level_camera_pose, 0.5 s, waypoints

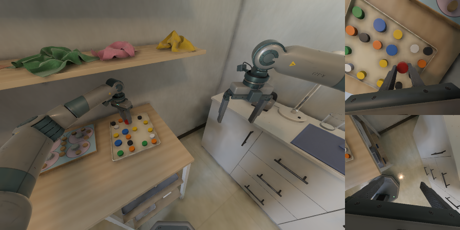R 277 344 371, 0 100 0, 100 0 -1, 128. L -309 541 572, 0 100 0, -91 0 42, 39. Base. Camera 584, 0 65 76, 100 0 0
R569586343500600500600500499128 L423635393500600500409500542039 B500500500

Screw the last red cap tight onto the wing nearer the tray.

L403630385500600500411500454031
